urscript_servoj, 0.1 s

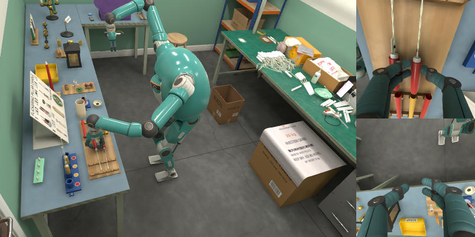R joints 20 131 -3 113 -58 81 116, 359 -429 285, -8 -12 -99, 6 99 -12, 26, tips 0 -22 145, 12 21 146, -12 21 146. L joints 69 52 -45 74 73 -87 -144, 576 271 31, 1 -10 -99, 100 10 0, 16, tips 0 18 145, 12 -15 146, -12 -15 146. Torso joints 436. Base. Camera 605 1335 1260, -33 -66 -67, -94 32 14
servoj([0.3548, 2.2816, -0.0545, 1.9665, -1.0068, 1.4109, 2.0331]) # right
rq_move(203) # right
set_thumb([0.000, -0.022, 0.145]) # right
set_index([0.012, 0.021, 0.146]) # right
set_middle([-0.012, 0.021, 0.146]) # right
servoj([1.2086, 0.9103, -0.7839, 1.2963, 1.2814, -1.5154, -2.5146]) # left
rq_move(223) # left
set_thumb([0.000, 0.018, 0.145]) # left
set_index([0.012, -0.015, 0.146]) # left
set_middle([-0.012, -0.015, 0.146]) # left
set_torso([0.436])
set_base([0.000, 0.000, 0.0000])

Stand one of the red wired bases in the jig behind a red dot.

servoj([1.2350, 0.9408, -0.7705, 1.3430, 1.2932, -1.5580, -2.4999]) # left
rq_move(253) # left
set_thumb([0.000, 0.005, 0.139]) # left
set_index([0.012, -0.004, 0.142]) # left
set_middle([-0.012, -0.004, 0.142]) # left
set_base([0.000, 0.000, -0.0001])
